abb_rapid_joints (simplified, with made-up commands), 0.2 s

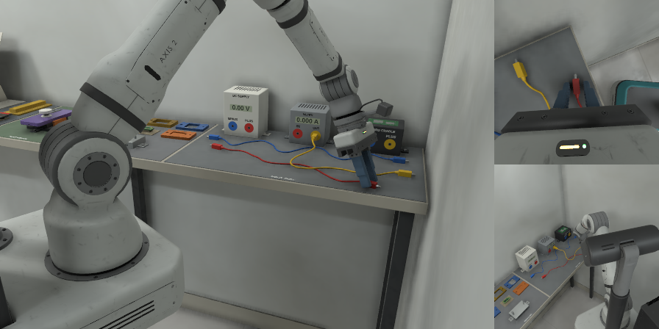R joints 8 36 100 -37 42 101, 620 -165 17, 7 -42 -91, -99 -16 0, 26. Torso joints 412. Base. Camera -165 -600 399, 63 67 -38, 73 -68 1
MoveAbsJ [7.5,36.2,100.1,-36.9,42.4,100.6], v10, fine, tool0;
g_MoveTo 25.9;
Set_torso [412.4];
Set_base [0.0,0.0,0.0];

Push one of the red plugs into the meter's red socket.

MoveAbsJ [7.5,36.2,100.0,-36.8,42.4,100.5], v10, fine, tool0;
g_MoveTo 0.0;
Set_base [0.1,0.0,0.0];
